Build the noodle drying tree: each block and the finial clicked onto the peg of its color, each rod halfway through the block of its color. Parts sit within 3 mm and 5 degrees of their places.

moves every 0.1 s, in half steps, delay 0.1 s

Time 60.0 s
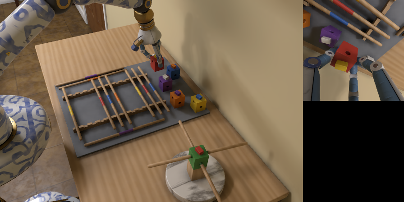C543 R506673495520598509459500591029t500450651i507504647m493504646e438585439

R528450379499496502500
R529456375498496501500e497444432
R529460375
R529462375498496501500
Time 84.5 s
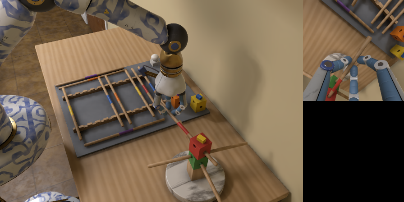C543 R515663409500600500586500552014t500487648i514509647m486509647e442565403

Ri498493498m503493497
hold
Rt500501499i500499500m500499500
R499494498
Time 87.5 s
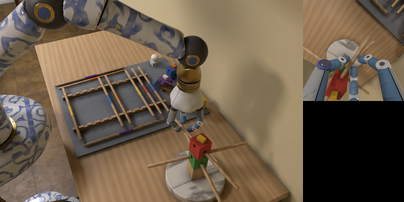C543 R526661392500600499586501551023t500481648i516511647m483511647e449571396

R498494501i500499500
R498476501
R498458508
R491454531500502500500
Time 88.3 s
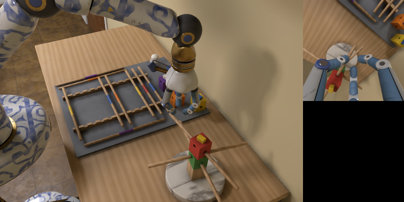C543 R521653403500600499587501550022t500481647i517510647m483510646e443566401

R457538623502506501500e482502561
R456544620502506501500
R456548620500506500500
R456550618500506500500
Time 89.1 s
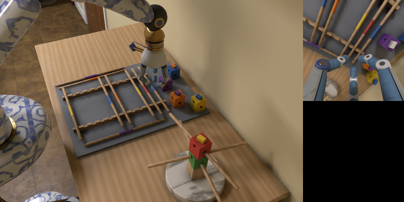C543 R504672454500600499590501543022t500481647i517510647m483510646e438571425

R471562577
R481554551502502499500
R491538524
R498520508
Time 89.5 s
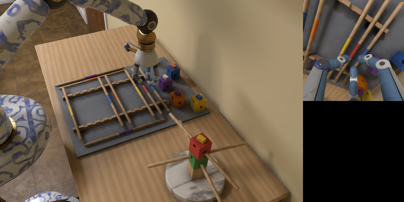C543 R498684470500600499591500541022t500481647i517510647m483510646e438580435

hold
R500500500500500500500
hold
R501502498
R500518500
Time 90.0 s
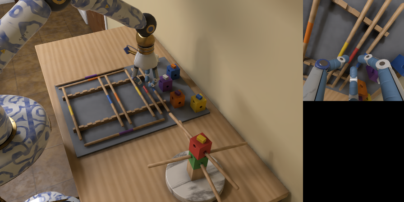C543 R497687472500600500591500541022t500481647i517510647m483510646e438581436

R499534502
R499534502
R500526500
R501514498
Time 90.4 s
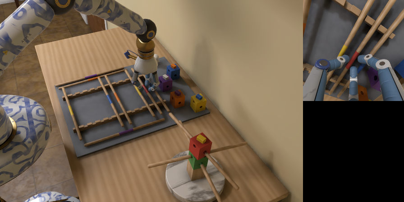C543 R497693472500600500591500541022t500481647i517510647m483510646e439584437

hold
R500500500
hold
Rt500503501i497498500m502498501
hold
Rt500503501m503498500
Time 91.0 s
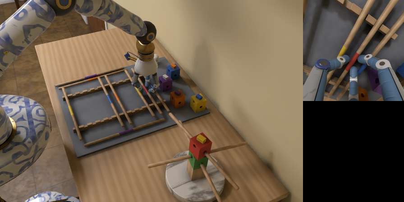C543 R497694472500600500591500541022t500481647i516510647m484510647e440585437

Rt500505499
Rt500505499i498498499m503498499
Rt500506498i497497499m504498498
Rt500507498m504497498
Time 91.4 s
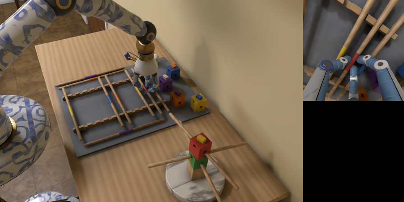C543 R497694472500600500591500541015t500485648i514509647m486509647e440585437

Rt500508497i496496498m504496498
Rt500508497i497495498m503495498
Rt500509496m502494498
Rt500509495i498494498
hold
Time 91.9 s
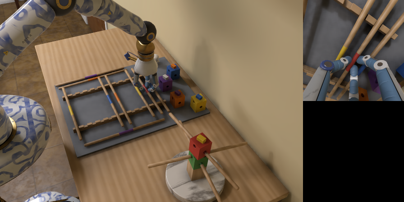C543 R497694472500600500591500541013t500487647i513509647m487509647e440585437

hold
R500484500t500501500i500499500m499499500
R498470499
R497460495
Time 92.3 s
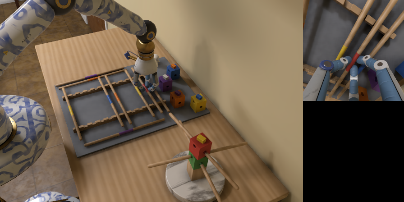C543 R497692472500600500591500541014t500486647i513509647m487509647e439585437

R495456490i500499500m500499500
R489452474m501499500
R481452453
R473452423
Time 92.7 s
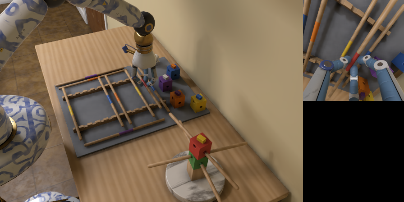C543 R496683468500600500591500541015t500486648i514509647m487509647e437578434

R465454402
R462460389498490501500
R464466383498480501500
R467470381496466501500
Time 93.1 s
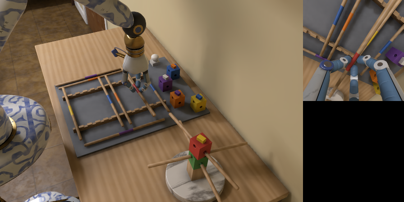C543 R488674447501600500589499545015t500486648i514509647m487509647e430563423

R470472378496456501500
R474474377494448500500
R477478376494442500500
R482480378494436500500
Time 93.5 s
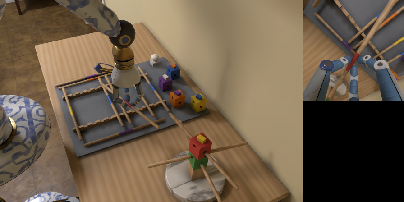C543 R482669422502600498571500571015t500486648i514509647m487509647e424553408

R484480378491436502500
R489482382491436502500
R493482383491436502500
R498484382491436502500
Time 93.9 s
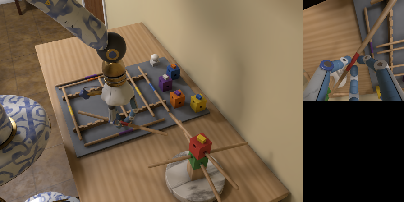C543 R479665397503600494532504595015t500486648i514509647m487509647e418547396

R500484381491436502500
R507484379491436503500
R513482374491438503500
R522484377491444503500
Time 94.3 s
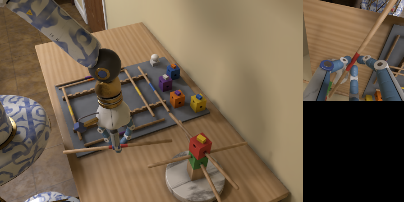C543 R480661372505599491486510599015t500486648i514509647m487509647e415546387

R532484384493450502500
R545486405493460502500
R552488432493470502500
R548494471496482501500
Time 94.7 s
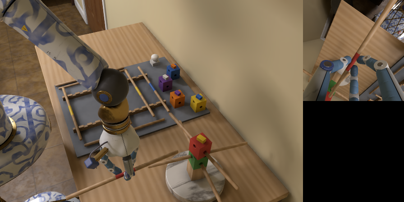C543 R487658350506599488455513588015t500486648i514509647m487509647e419548378

R538498499498490499500
R521500508
hold
hold
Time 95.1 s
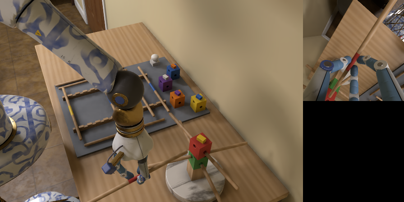C543 R494658348507599487449514585015t500486648i514509647m487509647e424551376

hold
R510496509
R520492516
R522494517
R519498514500502500500
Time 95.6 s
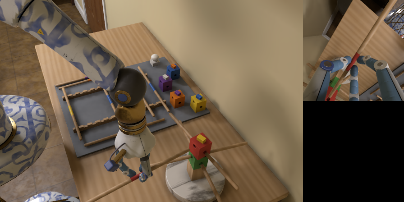C543 R495657350507599487449514585015t500486648i514509647m487509647e425551377

R514502510e513506512
R510504509e511506512
R510502507e509504505
R509500505
